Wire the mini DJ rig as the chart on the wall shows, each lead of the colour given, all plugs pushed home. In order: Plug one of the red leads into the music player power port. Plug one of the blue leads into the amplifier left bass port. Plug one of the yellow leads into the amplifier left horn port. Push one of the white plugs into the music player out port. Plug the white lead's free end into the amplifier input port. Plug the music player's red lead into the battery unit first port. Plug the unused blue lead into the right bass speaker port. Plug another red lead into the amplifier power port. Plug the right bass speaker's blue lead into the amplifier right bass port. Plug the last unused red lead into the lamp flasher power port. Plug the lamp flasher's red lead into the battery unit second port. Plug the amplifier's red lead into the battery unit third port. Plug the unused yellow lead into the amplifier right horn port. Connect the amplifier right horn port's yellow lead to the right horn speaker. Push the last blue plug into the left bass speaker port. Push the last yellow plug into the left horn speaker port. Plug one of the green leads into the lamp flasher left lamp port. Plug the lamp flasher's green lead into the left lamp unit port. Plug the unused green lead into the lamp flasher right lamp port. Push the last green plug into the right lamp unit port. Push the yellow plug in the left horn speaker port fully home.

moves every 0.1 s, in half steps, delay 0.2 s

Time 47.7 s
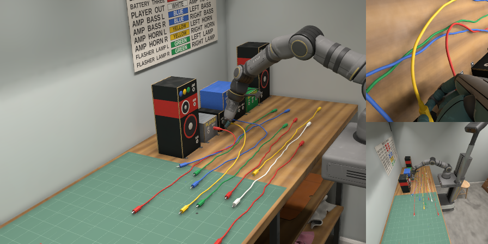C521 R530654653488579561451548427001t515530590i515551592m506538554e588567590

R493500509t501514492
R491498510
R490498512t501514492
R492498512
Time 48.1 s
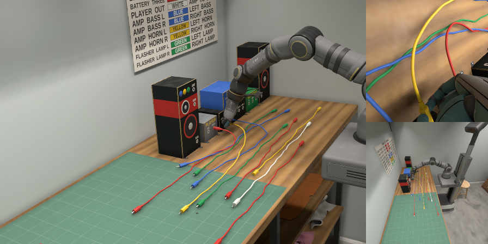C521 R529654653488579560451548427001t516531590i515551591m506538553e588568591

R490498512
R488498513
R488498513
R486498514
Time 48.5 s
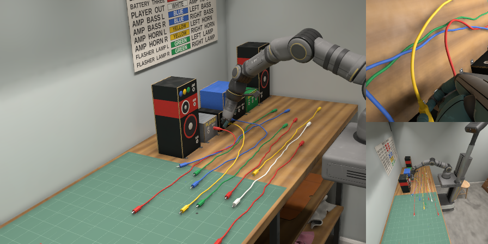C521 R528654654488579560451548427001t517531590i515551592m506538553e587569591

hold
R487498511
Ri503485491
hold
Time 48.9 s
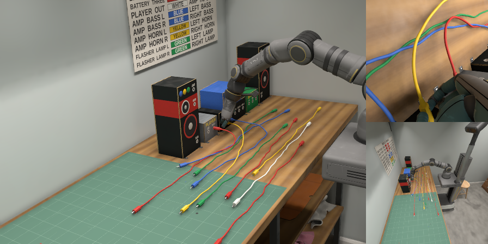C521 R527654655488579560451548427000t518532589i515551592m506538553e587571592

hold
hold
R497500503t498509495i501488493
R499500503t499503499i500496498
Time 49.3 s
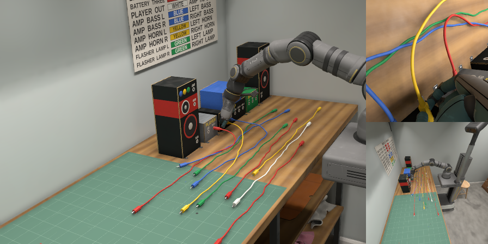C521 R527654656488579560451548427000t518532589i516551592m506538553e587572592

Rt500499500i501500500
R499498503t501499500i501501500
R501492497t500498500i500502500
R507482489500502500500i500501500
R515466477498504501500i500501500
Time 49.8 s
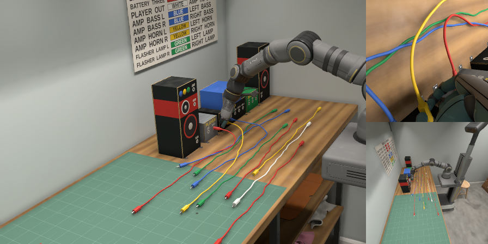C521 R526654656487579561451548427002t518530589i516552592m506538553e587571592

R527454470497510503500t500498500i500502500
R546450468494522507500t499496501m500499503
R562450470492534507500t498495501i499502500m500499506
R575458478491542510500t497496501m500499506
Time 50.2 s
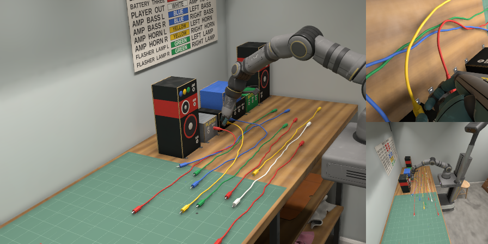C521 R528650653488579561449548428004t518529589i516554592m506538553e588566589

R582466486490546512500m500500505
R587474493490546514500t498498501m499500504e556438485
R591480498490548514500
R592484502492548514500
